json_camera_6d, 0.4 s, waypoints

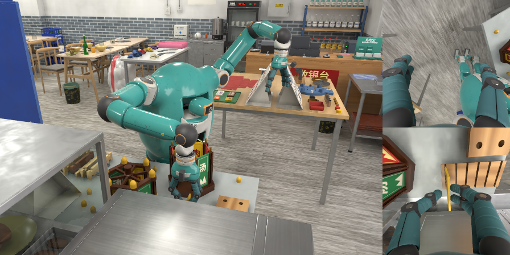R -19 239 984, -1 92 39, 96 12 -26, 15, tips 0 -17 146, 12 15 147, -12 15 146. L 414 -198 1455, 0 92 39, -76 25 -59, 126, tips 0 75 145, 12 -74 147, -12 -74 147. Base. Camera 756, 0 -92 -39
{"right": {"position": [-0.019, 0.239, 0.984], "rotation": [0.288, -0.375, 0.881, 0.957, 0.122, -0.261], "gripper": 0.015, "thumb": [0.000, -0.017, 0.146], "index": [0.012, 0.015, 0.147], "middle": [-0.012, 0.015, 0.146]}, "left": {"position": [0.414, -0.198, 1.455], "rotation": [0.645, 0.302, -0.702, -0.764, 0.253, -0.593], "gripper": 0.126, "thumb": [0.000, 0.075, 0.145], "index": [0.012, -0.074, 0.147], "middle": [-0.012, -0.074, 0.147]}, "base": [0.000, 0.000, 0.000]}

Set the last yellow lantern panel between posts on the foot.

{"right": {"position": [-0.019, 0.239, 0.984], "rotation": [0.288, -0.375, 0.881, 0.958, 0.122, -0.261], "gripper": 0.006, "thumb": [0.000, -0.012, 0.146], "index": [0.012, 0.010, 0.147], "middle": [-0.012, 0.011, 0.147]}, "left": {"position": [0.414, -0.199, 1.455], "rotation": [0.645, 0.303, -0.702, -0.764, 0.252, -0.593], "gripper": 0.126, "thumb": [0.000, 0.075, 0.145], "index": [0.012, -0.074, 0.147], "middle": [-0.012, -0.074, 0.147]}, "base": [0.000, 0.000, 0.000]}
